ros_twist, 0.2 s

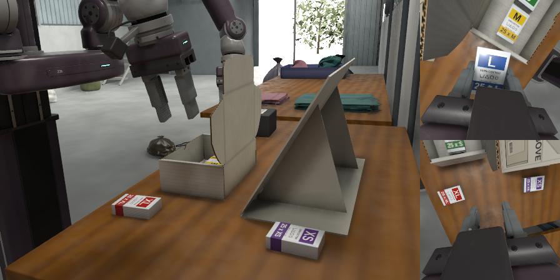R 537 -236 211, 15 19 -97, 99 -1 15, 44. L 494 166 129, 11 -29 -95, -94 -33 0, 53. Base. Camera 833 -776 330, -39 88 -27, 92 39 -4

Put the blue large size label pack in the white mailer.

right_twist: {linear: {x: 0.083, y: 0.244, z: 0.064}, angular: {x: 0.00, y: 0.00, z: 0.00}}
right_gripper: {position: 0.044}
left_twist: {linear: {x: -0.016, y: -0.260, z: -0.015}, angular: {x: 0.00, y: -0.02, z: -0.95}}
left_gripper: {position: 0.043}
cmd_vel: {linear: {x: 0.000, y: 0.000}, angular: {z: 0.00}}
